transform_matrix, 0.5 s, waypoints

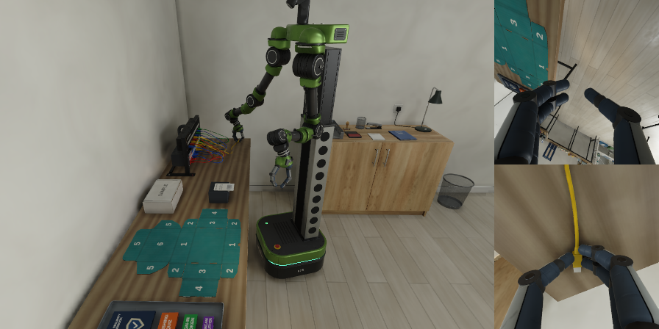R 266 -632 797, -2 -8 -100, 78 -63 4, 7, tips 0 -12 144, 12 11 146, -12 13 147. L 281 427 989, 33 34 -88, -94 6 -33, 22, tips 0 20 146, 12 -19 147, -12 -19 147. Base. Camera 699 1513 1706, -20 -86 -46, -97 23 -1
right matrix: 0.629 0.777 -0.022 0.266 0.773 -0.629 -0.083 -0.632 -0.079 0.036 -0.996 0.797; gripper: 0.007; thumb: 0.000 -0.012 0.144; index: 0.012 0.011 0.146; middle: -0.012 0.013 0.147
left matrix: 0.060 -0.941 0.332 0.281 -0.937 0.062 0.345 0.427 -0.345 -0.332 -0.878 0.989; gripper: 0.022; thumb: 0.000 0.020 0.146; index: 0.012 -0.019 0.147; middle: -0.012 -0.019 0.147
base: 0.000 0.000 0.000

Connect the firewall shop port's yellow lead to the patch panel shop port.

right matrix: 0.184 0.969 0.167 0.276 0.980 -0.169 -0.102 -0.629 -0.071 0.182 -0.981 0.923; gripper: 0.000; thumb: 0.000 0.002 0.138; index: 0.012 0.001 0.142; middle: -0.012 0.000 0.142
left matrix: 0.061 -0.941 0.333 0.281 -0.936 0.062 0.346 0.427 -0.346 -0.332 -0.877 0.989
